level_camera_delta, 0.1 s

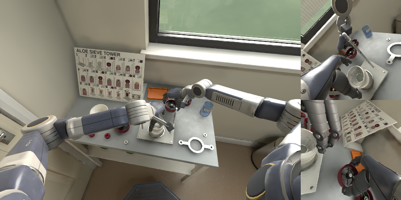R 121 618 450, -1 100 0, -76 -1 65, 70, tips 15 5 124, 24 89 125, 6 90 125, -10 43 56, -22 42 50. L 29 555 314, -1 100 0, -50 0 -86, 92, tips 15 7 124, 24 -101 125, 6 -100 125, -10 -41 66, -22 -39 60. Base. Head -5 52. Camera 683, 0 79 62, 100 0 0

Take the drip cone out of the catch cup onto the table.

R504516486500498500485t501510500i500494500m500495500r500500500l501499500 L500499500500500500499t500500500i500500500m500500500r500500500l501500499 B500500500
